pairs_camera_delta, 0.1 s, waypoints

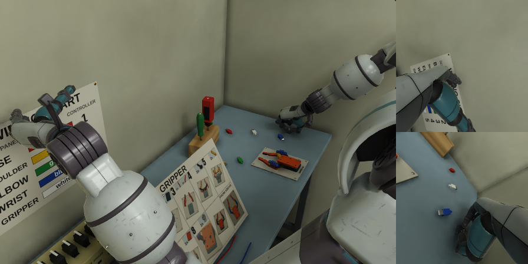R 434 -11 1648, 18 64 75, -82 -33 47, 6, tips 24 39 133, 26 76 134, 9 54 93. L -364 -65 820, -14 -59 79, 90 -41 -15, 119, tips 21 14 152, 30 -130 154, 6 -130 154. Base. Camera 868, 0 -85 -52

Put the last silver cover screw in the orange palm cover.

R: position x=+0 y=-3 z=-2 rotation rx=-0.1 ry=+0.4 rz=+0.4 grip=+1 thumb thumb_x=+0 thumb_y=+0 thumb_z=+0 index index_x=-1 index_y=+3 index_z=+2 middle middle_x=+0 middle_y=+1 middle_z=+0 | L: position x=+0 y=-2 z=+0 thumb thumb_x=+0 thumb_y=+0 thumb_z=+0 | base forward=-1 left=+0 turn_left=+0.0
